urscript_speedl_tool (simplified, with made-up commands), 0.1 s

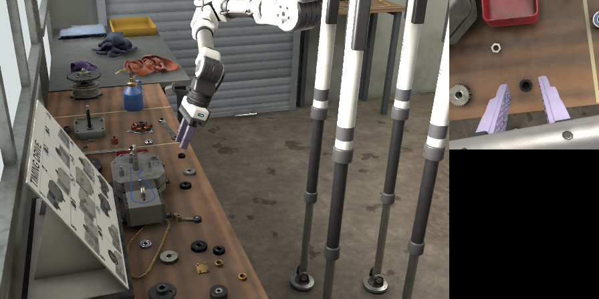R -122 639 1378, -36 92 -12, -33 -1 94, 37. Base. Camera 690, 0 43 90, 100 0 0

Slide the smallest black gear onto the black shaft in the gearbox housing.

speedl(in_tool([0.000, 0.002, 0.004, 0.00, 0.00, 0.00]), a=5)
rq_move(169)
set_base([0.000, 0.000, 0.00])
